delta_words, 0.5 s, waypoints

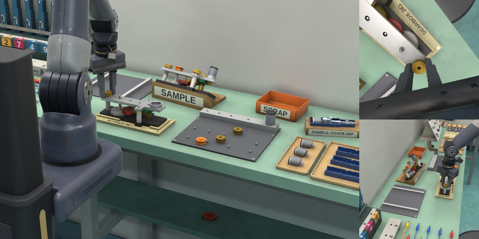R -212 703 1707, 0 100 0, -81 1 -59, 26. Base. Camera 782, 1 42 91, 100 -1 0

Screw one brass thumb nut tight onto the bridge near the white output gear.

R away 1 ccw 5 open 15 B500500500
